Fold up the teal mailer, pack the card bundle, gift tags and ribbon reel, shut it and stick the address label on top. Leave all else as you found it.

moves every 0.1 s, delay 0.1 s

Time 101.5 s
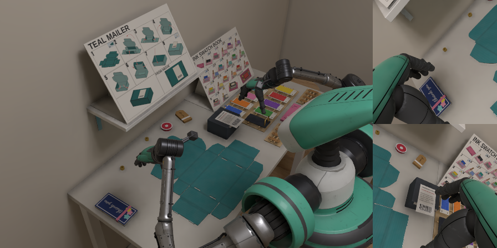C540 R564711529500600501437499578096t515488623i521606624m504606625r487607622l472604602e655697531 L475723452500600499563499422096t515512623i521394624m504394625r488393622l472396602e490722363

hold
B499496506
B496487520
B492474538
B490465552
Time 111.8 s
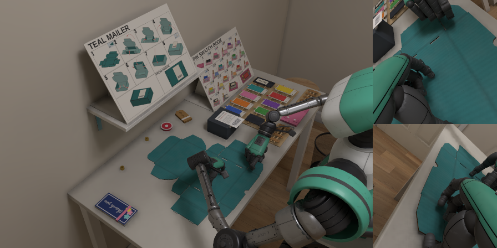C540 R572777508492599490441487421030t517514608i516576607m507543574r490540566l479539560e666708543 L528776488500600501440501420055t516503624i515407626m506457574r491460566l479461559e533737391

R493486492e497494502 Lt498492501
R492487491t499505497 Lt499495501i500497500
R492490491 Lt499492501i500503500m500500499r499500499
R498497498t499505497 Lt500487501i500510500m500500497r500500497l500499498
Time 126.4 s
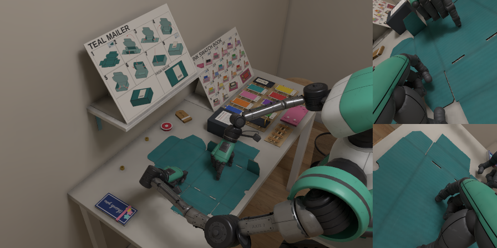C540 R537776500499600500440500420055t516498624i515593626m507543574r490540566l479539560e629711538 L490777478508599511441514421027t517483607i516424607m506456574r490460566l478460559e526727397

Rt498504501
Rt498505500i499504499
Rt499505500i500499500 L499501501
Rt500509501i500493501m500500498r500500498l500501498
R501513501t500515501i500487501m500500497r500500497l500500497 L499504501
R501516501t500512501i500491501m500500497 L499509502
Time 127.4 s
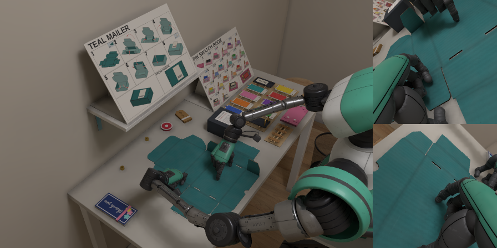C540 R537776500499600500440499420056t515497624i515592625m507543568r490540561l479540555e628711538 L490780479508599511441514421027t518483607i516424607m506456574r490460566l478460559e527727399

Rt500507501i500498501m500501498r500501498l500501499 L503508507
Rt500506501i500499501m500501500r500501499 L504508509t498500500
Ri501500500m500500502r500501501l500500501 L503505507
Rt500505501i500501500m500500503r500500502l500500502 L503499506
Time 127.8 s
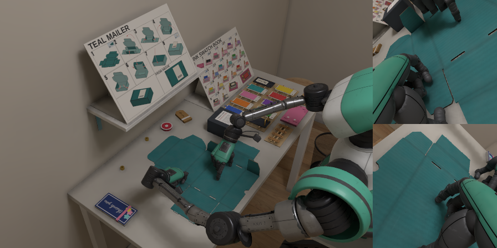C540 R537776500499600499440499420057t515496624i515591626m507544567r490541560l479540554e628711538 L491780480507599511441513420029t517484607i516424607m506456574r490460566l478460559e527727400

Rt500507501i500499500 L503493506
Rt500507501i499500500 L503488507t499498499
Rt499506501m500500501r499500501 L504485508
Ri500501500l500499501 L505485509t499496498
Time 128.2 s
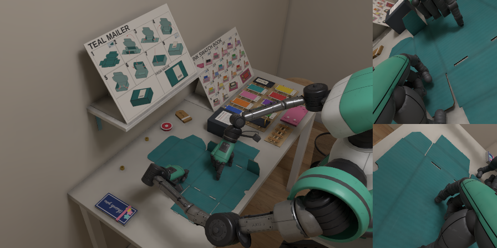C540 R537776500499600499440499420057t516496624i515591626m507544570r490541562l479540556e629711538 L492775481508599511441513420031t516486608i516424607m506456574r490460566l478460559e526727399

Rt499505501i500502500m500500502r500500502 L506487511t499495497
Rl500499502 L507489513t499494497
L504494509t499494497
Rm500500501r500500501 L498502499t499494497
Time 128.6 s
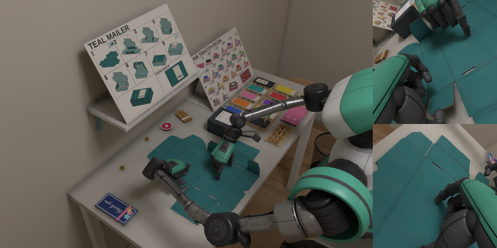C540 R537776500499600499440499420057t516496624i515591626m507544571r490541563l478539558e629711538 L493770483507599511441513420028t516483607i516424607m506456574r490460566l478460559e526726399

L492513492
L489522489
Rm500500501 L491525491
L495525496t501502501
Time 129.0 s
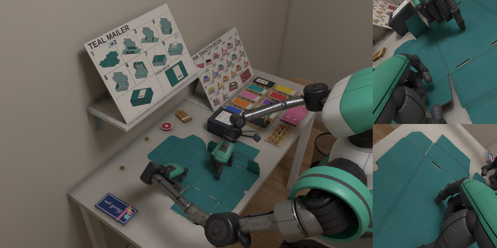C540 R537776500499600500440499420056t516497624i515592626m507544572r490541564l478539558e628711538 L490777479508599511441514421023t515478605i516424607m506456574r490460566l478460559e526727399

Ri500501500 L499519502t501504501
L503511507t501504502
Rm500500499 L506506510499500500500
L508506512t500503501
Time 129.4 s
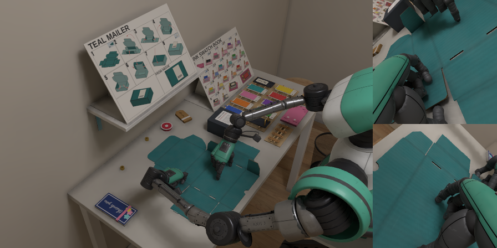C540 R537776500499600500440499420056t515496624i515591626m507544573r490541564l478539558e628711538 L491780480507599511441513421027t516482606i516424607m506456574r490460566l478460559e527728401

L506503511
L504498508
R502517502m500500501 L505490509
Ri500502500 L506480512
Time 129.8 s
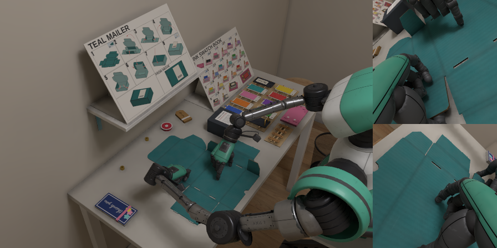C540 R537776500499600500440499420057t516496624i515591626m507544572r490541564l478539558e628711538 L494779484508599511441513421028t516484607i516424607m506456574r490460566l478460559e528728401

L510476516t500499500
Rt499504500r500500501 L513479521e498496505
L516487525e500496509
L517496527
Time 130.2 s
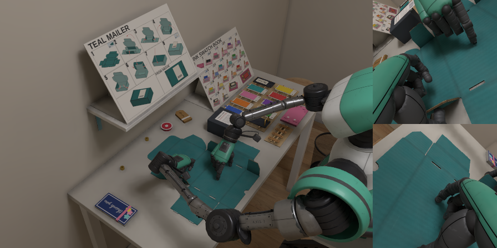C540 R537776500499600500440499420057t516496624i515592626m507544573r490541565l478539558e628711538 L500770492508599511441513421028t516483607i516424607m506456574r490460566l478460559e527727403

Rl501500501 L517504526t500499499
L516512525
L513518521t500499499
L510521516t500499499
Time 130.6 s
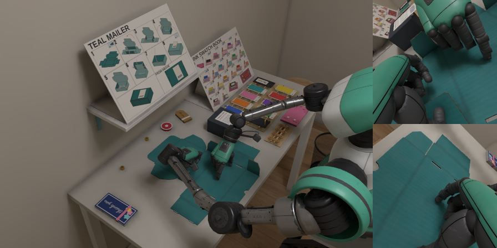C540 R537776500499600500440499420056t516497624i515592626m507544573r490541565l479539559e629711538 L507773501508599511441513421027t516483606i516424607m506456574r490460566l478460559e530727410

L506519510
L503515506
L500511503
L499508502t500501500
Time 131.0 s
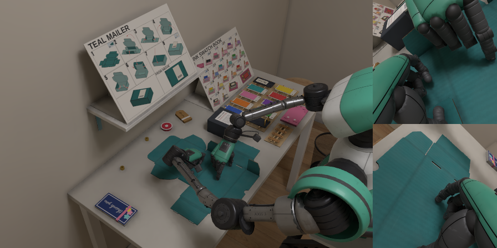C540 R537776500499600500440499420056t516497624i515592626m507544573r490541565l479539559e628711538 L509778504508599511441514421026t516481606i516424607m506456574r490460566l478460559e532728413

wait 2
Lt500502501
Lt499502501
L497501499t499503501
L494489494
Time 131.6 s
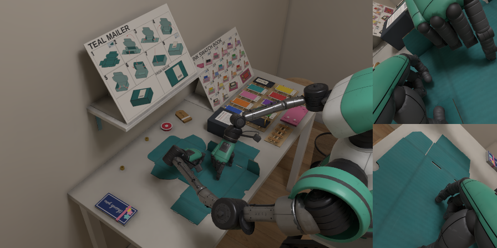C540 R537776500499600500440499420056t515497624i515592626m507544573r490541565l479539559e629711538 L509778504507599511441513421027t517482606i516424607m506456574r490460566l478460559e532728413

L488478488
L484474483
L485474483t500499500
L489471489
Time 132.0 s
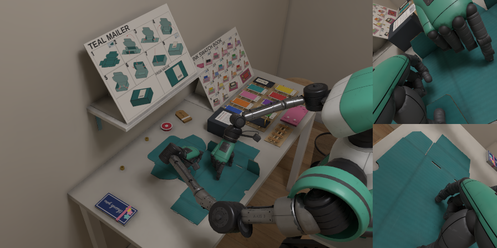C540 R537776500499600500440499420056t516497624i515592626m507544573r490541565l479539559e629711538 L505769498508599511441513421029t516484607i516424607m506456574r490460566l478460559e528727407

L489474485
L484486471
L485498458
L494504454e498508456
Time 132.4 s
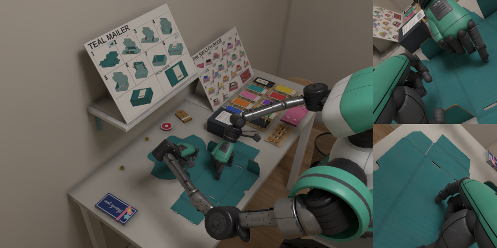C540 R537776500499600500440499420056t516497624i515592626m507544573r490541565l479539559e628711538 L500760489508599511441513421028t516483607i516424607m506456574r490460566l478460559e526726398

L508509457
L522512462
L530514465
L533514466
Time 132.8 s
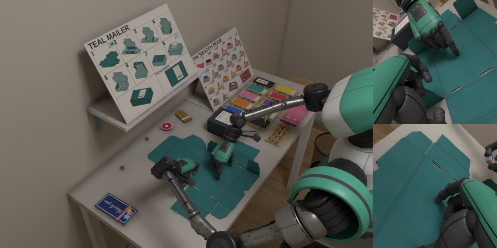C540 R537776500499600500440499420056t516497624i515592626m507544573r490541565l479539559e629711538 L507764469507599511441513421028t516483607i516424607m506456574r490460566l478460559e529732377

L533516466
L533517467
L529519471
L525522478
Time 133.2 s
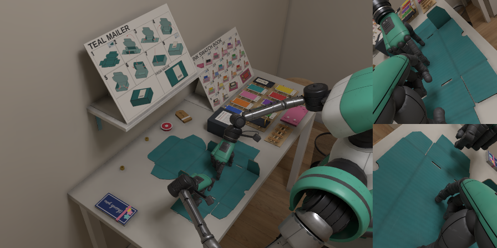C540 R537776500499600500440499420056t516497624i515592626m507544573r490541565l479539559e629711538 L520769456507599511441513421028t516483607i516424607m506456574r490460566l478460559e536733359

L518521485
L512516491
L506510495
hold
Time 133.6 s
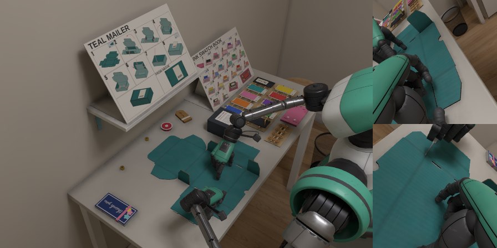C540 R537776500499600500440499420056t516497624i515592626m507544573r490541565l479539559e629711538 L527776450508599511441514421028t516483607i516424607m506456574r490460566l478460559e540733352

L499503500
hold
hold
hold
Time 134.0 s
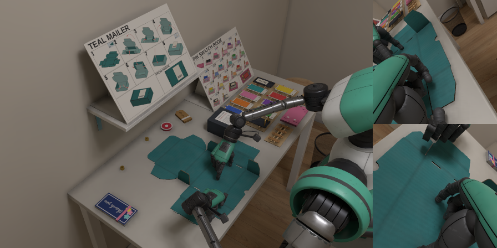C540 R537776500499600500440499420056t516497624i515592626m507544573r490541565l479539559e629711538 L528777450508599511441514421028t516483607i516424607m506456574r490460566l478460559e540733352

L499511502
L500520502
L501516504
L502508506
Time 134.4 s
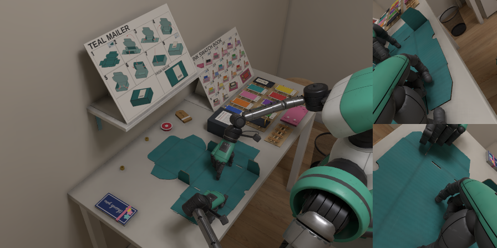C540 R537776500499600500440499420056t516497624i515592626m507544573r490541565l479539559e628711538 L528780450508599511441514421027t516482606i516424607m506456574r490460566l478460559e541734353

L504508508
L504507508
L503502506
L503496505
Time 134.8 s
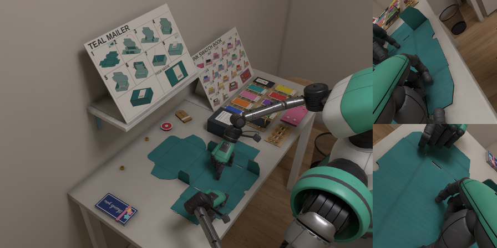C540 R537776500499600500440499420057t515497624i515592626m507544573r490541565l479539559e629711538 L529780452507599510441512420029t516484607i516424607m506456574r490460566l478460559e540735354

L503490506
L503486506t501497498
L504485507
L506486509t500495497
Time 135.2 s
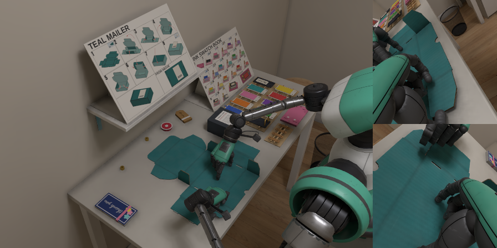C540 R537776500499600499440499420057t516496624i515592626m507544573r490541565l479539559e629711538 L530776453508599511441513421031t516486608i516424607m506456574r490460566l478460559e539734354

L507488511t500494497
L507491510
L502498503t500493497
L495506495
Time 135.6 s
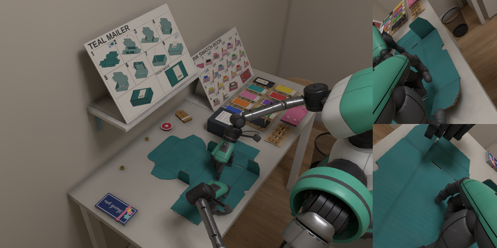C540 R537776500499600499440499420057t516496624i515591626m507544573r490541565l479539559e629711538 L531770454507599511441513421029t516484607i516424607m506456574r490460566l478460559e538733355

L491517490
L490523489
L493525493
L497523499t500503501
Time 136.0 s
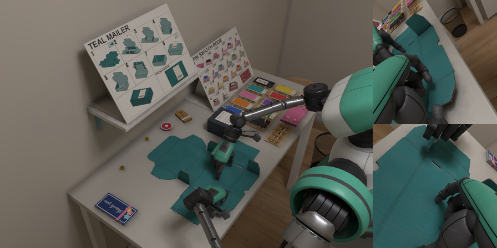C540 R537776500499600500440499420056t516497624i515592626m507544573r490541565l479539559e629711538 L528778450508599511441514421023t516479605i516424607m506456574r490460566l478460559e540734353

L501515505
L503507508t500504501
L506506511t499504501
L508505513t499503501
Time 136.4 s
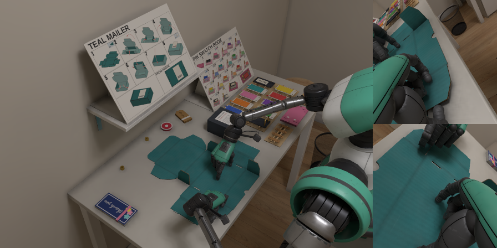C540 R537776500499600500440499420056t515497624i515592626m507544573r490541565l479539559e628711538 L529780451507599511441513421027t517482606i516424607m506456574r490460566l478460559e541735354

L507501512
L505495508
L505484510
L507476514t500499500
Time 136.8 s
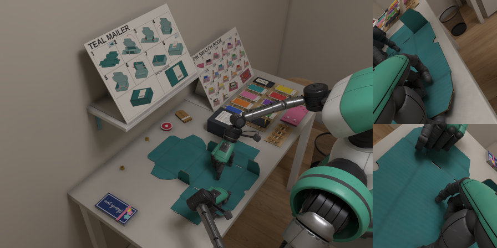C540 R537776500499600500440499420056t516497624i515592626m507544573r490541565l479539559e629711538 L532779455508599510441513421029t516484607i516424607m506456574r490460566l478460559e540736356

L511477519
L515483523
L517491526
L518499527
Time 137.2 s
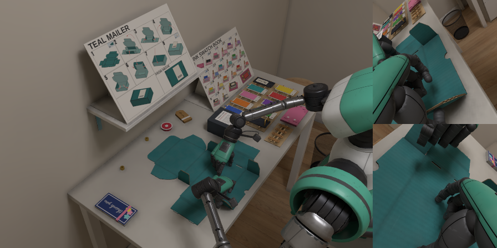C540 R537776500499600500440499420056t516497624i515592626m507544573r490541565l479539559e629711538 L538770463508599511440514421028t516483607i516424607m506456574r490460566l478460559e538738363

L517508526t501499499
L515515524
L511519518
L508519513
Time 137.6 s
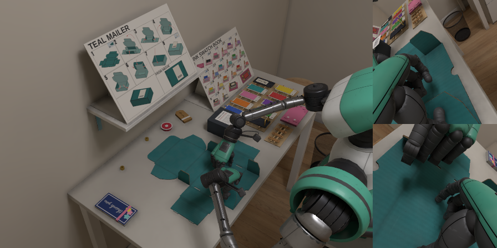C540 R537776500499600500440499420056t516497624i515592626m507544573r490541565l479539559e629711538 L545774473508599511440513421027t517483606i516424607m506456574r490460566l478460559e540742371

L504517508
L501512505
L499508502t499500500
hold
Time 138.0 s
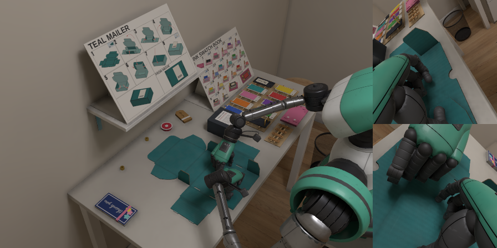C540 R537776500499600500440499420057t515497624i515592626m507544573r490541565l479539559e629711538 L547778475508599511441514421026t517482606i516424607m506456574r490460566l478460559e541743372

hold
Lt499501500
hold
L499506501
L496495497t498502500
L491483492t498502501
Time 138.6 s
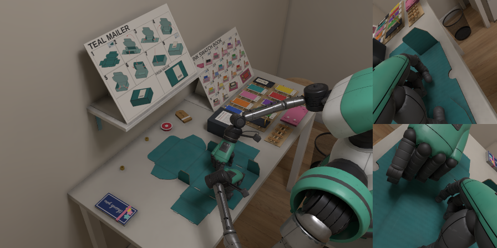C540 R537776500499600500440499420057t515497624i515592626m507544573r490541565l479539559e629711538 L547777475508599511441513421027t516482606i516424607m506456574r490460566l478460559e541743372

L486475486
L485474482t500501500
L487472485t501500500
L490471490500500500500
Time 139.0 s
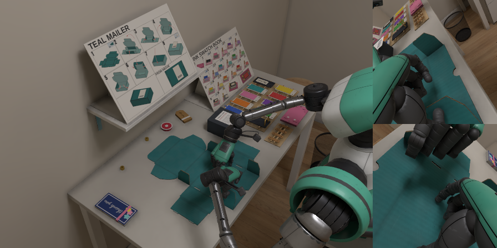C540 R537776500499600500440499420056t516497624i515592626m507544573r490541565l479539559e629711538 L542766468508599511441514421028t515484607i516424607m506456574r490460566l478460559e538738367

L491482487501500504500t501499500
L491496481503500508500
L491503479503500510500
L492503482503500509500
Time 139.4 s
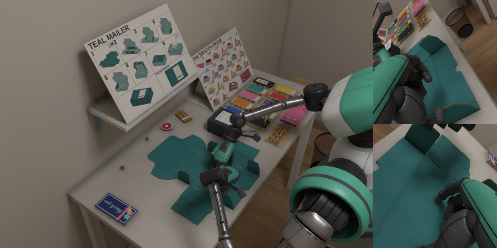C540 R537776500499600500440499420056t516497624i515592626m507544573r490541565l479539559e629711538 L538762461498599515440511421027t516483607i516424607m506456574r490460566l478460559e537734358

L494503488502500506500
L495503493501500504500
L496502497
hold
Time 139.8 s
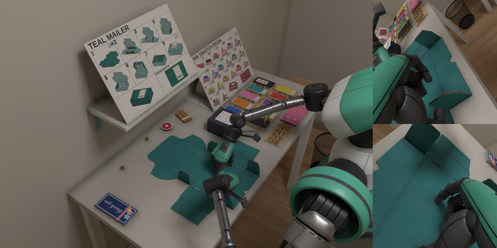C540 R537776500499600500440499420056t516497624i515592626m507544573r490541565l479539559e629711538 L537762457491598517439508421027t516483607i516424607m506456574r490460566l478460559e538731352

hold
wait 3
L498502501
hold
hold
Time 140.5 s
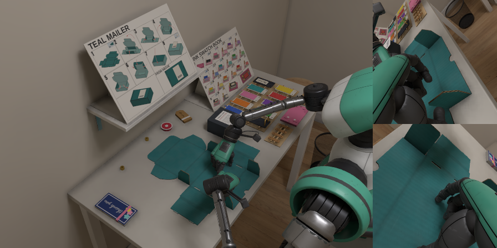C540 R537776500499600500440499420056t516497624i515592626m507544573r490541565l479539559e629711538 L537762457491598517439508421027t516483607i516424607m506456574r490460566l478460559e539731352

hold
L499509502t501495499i501505500
L499516503
L499520503t500495500
L500518502i500505500
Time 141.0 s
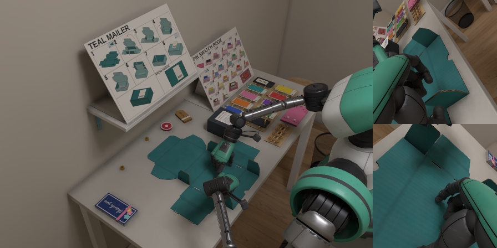C540 R537776500499600500440499420056t516497624i515592626m507544573r490541565l479539559e629711538 L537766458491598517439508421021t517479606i517428607m506456574r490460566l478460559e540733352

L499512501501500500500i500505500
L499505501t500499500
Lt500504500i501505501
Li501505501
